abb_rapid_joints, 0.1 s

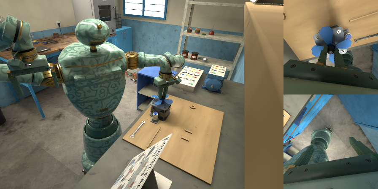R joints 154 64 -93 122 -105 148 -172, 318 -278 316, 0 0 -100, 0 -100 0, 110. L joints 100 65 -67 127 -130 136 11, 404 284 152, 0 0 -100, -1 -100 0, 21. Torso joints 238. Base. Camera 946 -193 633, -71 44 -56, 51 86 3
T_ROB_R: MoveAbsJ [153.9,63.6,-92.6,122.2,-104.9,147.8,-172.5], vmax, fine, tool0;
T_ROB_R: g_MoveTo 110.0;
T_ROB_L: MoveAbsJ [99.8,65.4,-67.3,126.5,-129.7,136.1,10.8], vmax, fine, tool0;
T_ROB_L: g_MoveTo 20.6;
Set_torso [238.3];
Set_base [0.0,0.0,0.0];

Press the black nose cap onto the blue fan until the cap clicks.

T_ROB_L: MoveAbsJ [99.7,65.4,-67.3,126.6,-129.7,136.1,10.9], vmax, fine, tool0;
T_ROB_L: g_MoveTo 39.6;
